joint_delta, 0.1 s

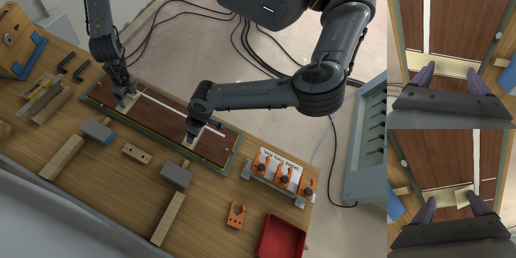R joints 77 49 -107 95 -64 -10 40, 451 -299 40, -1 1 -100, -100 -8 1, 78. L joints 88 8 -125 91 -54 -2 87, 425 40 39, -1 -1 -100, 100 7 -1, 78. Torso joints 470. Base. Camera 760 137 812, -41 -13 -90, -52 85 11

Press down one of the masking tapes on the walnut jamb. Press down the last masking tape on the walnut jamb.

R491488500477509502489500 L490495496479506502488500 B500500500
